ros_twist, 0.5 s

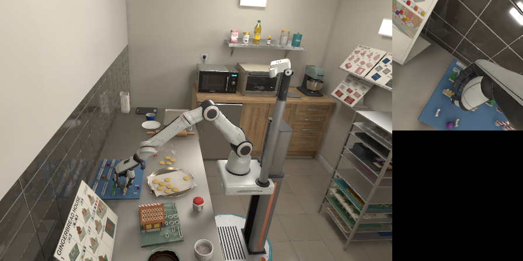R 789 120 57, 3 0 -100, 100 -3 3, 17, tips 21 47 177, 34 86 178, 9 86 178, -14 57 94, -30 55 85. Base. Camera 558 1388 1100, -12 -88 -46, -99 11 6

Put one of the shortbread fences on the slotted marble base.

twist: {linear: {x: -0.001, y: -0.001, z: -0.034}, angular: {x: 0.00, y: -0.01, z: 0.00}}
gripper: {position: 0.017}
thumb: {thumb_x: 0.000, thumb_y: 0.000, thumb_z: 0.000}
index: {index_x: 0.000, index_y: 0.000, index_z: 0.000}
middle: {middle_x: 0.000, middle_y: 0.000, middle_z: 0.000}
ring: {ring_x: 0.000, ring_y: 0.000, ring_z: 0.000}
little: {little_x: 0.000, little_y: 0.000, little_z: 0.000}
cmd_vel: {linear: {x: 0.000, y: 0.000}, angular: {z: 0.000}}
